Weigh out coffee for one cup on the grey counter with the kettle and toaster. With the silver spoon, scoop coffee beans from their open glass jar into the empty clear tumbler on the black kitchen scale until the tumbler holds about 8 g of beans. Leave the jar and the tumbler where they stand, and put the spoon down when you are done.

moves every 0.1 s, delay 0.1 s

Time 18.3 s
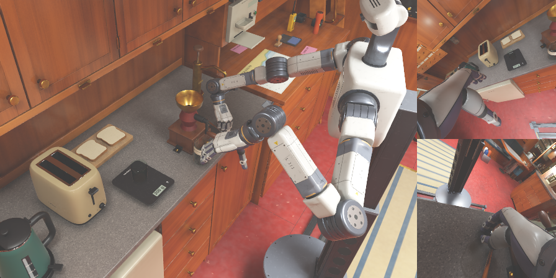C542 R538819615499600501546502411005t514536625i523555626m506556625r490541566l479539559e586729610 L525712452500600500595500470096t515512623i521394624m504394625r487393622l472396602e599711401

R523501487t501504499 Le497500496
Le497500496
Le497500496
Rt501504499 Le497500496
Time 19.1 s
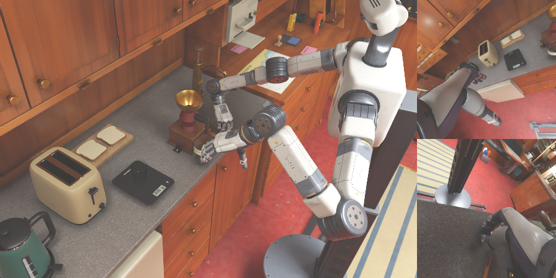C542 R538819615499600501546501411001t515539624i524555625m506556625r490541566l479539559e586729610 L525712452500600500595500470096t515512623i521394624m504394625r487393622l472396602e599711401

R522497488 L499498500
hold
R526494489t500500501
R527486490t500499501i501504502
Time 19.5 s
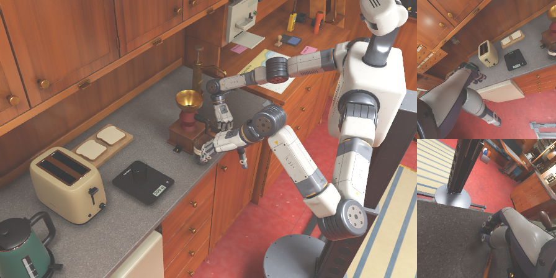C542 R538819615499600501546501411000t515540624i523554625m506555625r490541566l479539559e586729610 L525712452500600500595500470096t515512623i521394624m504394625r487393622l472396602e599711401

R527476491
R528465492t500498500
R528454493t500498500i501505501 L499500501
R528447493t500497500
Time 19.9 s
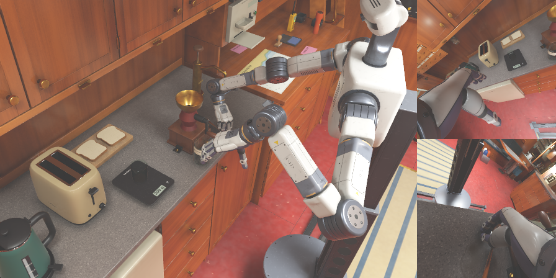C542 R538819614499600501546501411000t515541624i523554625m506555625r490541566l479539559e586729610 L525712452500600500595500470096t515512623i521394624m504394625r487393622l472396602e599711401

R528442493i501506501
Rt500497501
R528441493
Rt500497501i501506502
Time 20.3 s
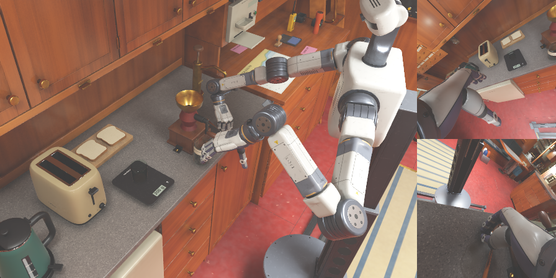C542 R538819615500600501546501411000t515540624i523555625m506555625r490541566l479539559e586729610 L525712452500600500595500470096t515512623i521394624m504394625r487393622l472396602e599711401

hold
Rt500496501
Ri502505502
hold
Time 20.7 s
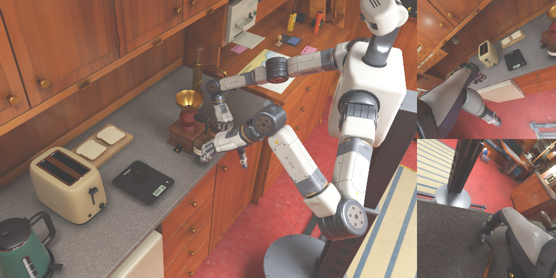C542 R538819615500600501546501411001t515539624i523555625m506555625r490541566l479539559e586729610 L525712452500600500595500470096t515512623i521394624m504394625r487393622l472396602e599711401

R499501500500500500500
hold
R500501501
Rt500501500
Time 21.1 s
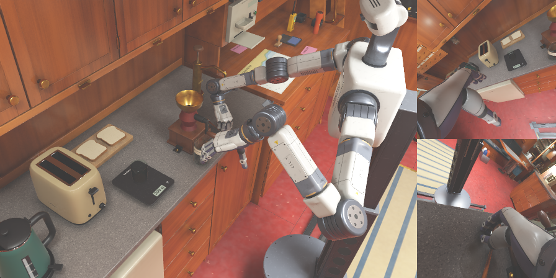C542 R538819614500600501546501411004t515536625i524556626m506555625r490541566l479539559e587729610 L525712452500600500595500470096t515512623i521394624m504394625r487393622l472396602e599711401

Rt500502500
Ri500504500
hold
R500500501
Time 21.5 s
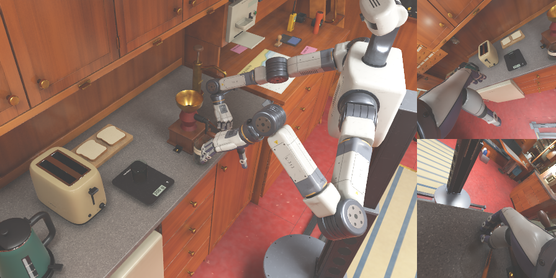C542 R538819614500600501546501411003t515538625i524556626m506555625r490541566l479539559e587729610 L525712452500600500595500470096t515512623i521394624m504394625r487393622l472396602e599711401

R498498501500500500500
R496495501499501501500t500500499i500500501e509509511
R494491502i500497500e513513516
R495488502499501501500i499496499
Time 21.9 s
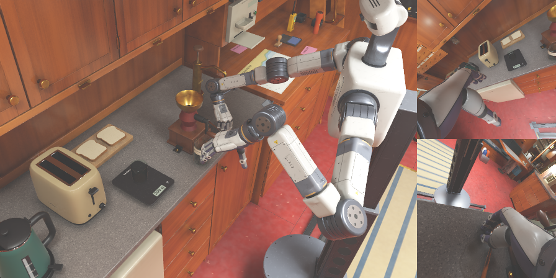C542 R537818615499600500545501411004t515538625i524560626m506555625r490541566l479539559e588730611 L525712452500600500595500470096t515512623i521394624m504394625r487393622l472396602e599711401

R498486502
R501484501499501500500
R504482501i500499500
R507482500500500500500
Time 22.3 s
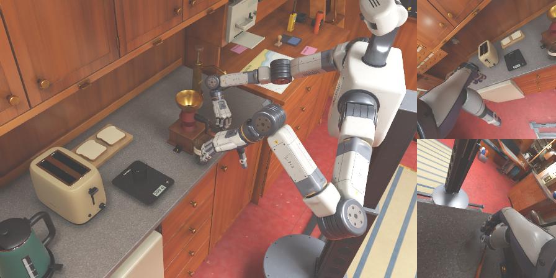C542 R536813615499600499544500410003t515538624i523556625m506555625r490541566l479539559e594736618 L525712452500600500595500470096t515512623i521394624m504394625r487393622l472396602e599711401

R510483500
R510484499501499499500
R510486499501499499500
R509489499
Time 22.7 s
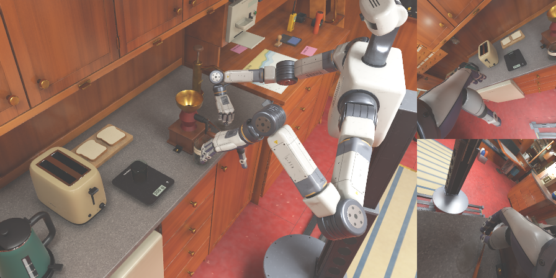C542 R539806615499600500545501410002t515538624i524555625m506555625r490541566l479539559e602741625 L525712452500600500595500470096t515512623i521394624m504394625r487393622l472396602e599711401

R506494499500499500500
R503497500
hold
R500500500
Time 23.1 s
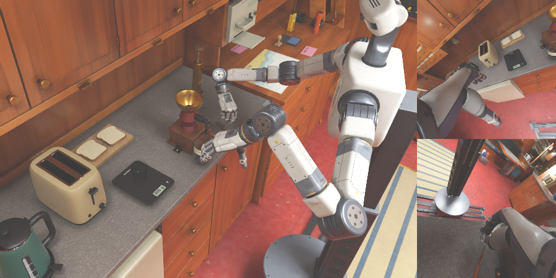C542 R542803615499600501546501411002t515538624i524555625m506555625r490541566l479539559e606743628 L525712452500600500595500470096t515512623i521394624m504394625r487393622l472396602e599711401

hold
hold
R503495500500492500500
R507492500500484500500
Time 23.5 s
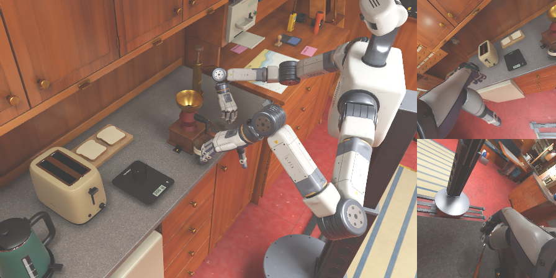C542 R542803615499600501546501411002t515538624i524555625m506555625r490541566l479539559e606743628 L525712452500600500595500470096t515512623i521394624m504394625r487393622l472396602e599711401

R508490500501479500500e496491505
R509492499501479500500e495488508
R508492500501479500500e495485511
R509492500500478499500e495484511
